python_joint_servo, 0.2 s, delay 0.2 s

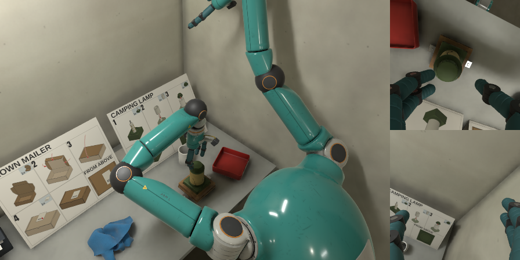R joints 158 16 43 37 -32 -106 55, 635 -133 1420, 79 15 -60, 41 -85 33, 126, tips 0 -75 146, 12 74 147, -12 74 147. L joints 122 55 -59 113 -71 104 -155, 413 71 989, 0 0 -100, -44 90 0, 56, tips 0 37 145, 12 -36 146, -12 -36 146. Torso joints 366. Camera -176 568 1864, 56 -47 -69, -64 -77 0
right.servo_j([2.756, 0.284, 0.751, 0.638, -0.560, -1.844, 0.959])
right.gripper.move(0.126)
right.move_thumb(0.000, -0.075, 0.146)
right.move_index(0.012, 0.074, 0.147)
right.move_middle(-0.012, 0.074, 0.147)
left.servo_j([2.128, 0.957, -1.026, 1.969, -1.238, 1.819, -2.700])
left.gripper.move(0.056)
left.move_thumb(0.000, 0.037, 0.145)
left.move_index(0.012, -0.036, 0.146)
left.move_middle(-0.012, -0.036, 0.146)
torso.move(0.366)

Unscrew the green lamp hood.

left.servo_j([2.078, 0.917, -1.059, 1.975, -1.312, 1.778, -2.692])
left.move_thumb(0.000, 0.036, 0.146)
